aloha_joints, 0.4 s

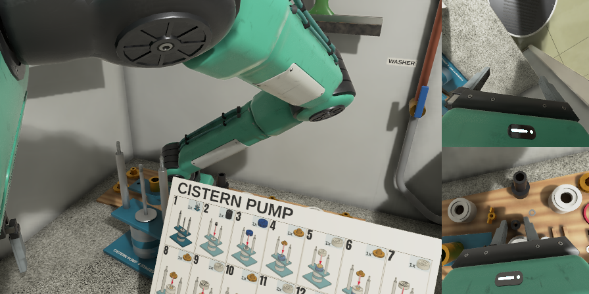R joints 49 50 -93 82 22 -59 -70, 590 -452 817, 41 -40 -82, -70 -72 1, 37. L joints 13 10 -54 116 18 -115 61, 347 3 942, 0 0 -100, 0 100 0, 110. Torso joints 837. Base. Camera -203 -198 1402, 83 -32 -46, -36 -93 0
[0.233, 0.171, -0.951, 2.024, 0.317, -2.004, 1.068, 1.00, 0.849, 0.880, -1.624, 1.438, 0.388, -1.023, -1.220, 0.33, 0.837, 0.000, 0.000, 0.000]

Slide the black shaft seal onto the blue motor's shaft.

[0.233, 0.171, -0.951, 2.024, 0.317, -2.004, 1.068, 1.00, 0.849, 0.879, -1.622, 1.435, 0.392, -1.023, -1.220, 0.00, 0.837, 0.000, 0.000, 0.000]
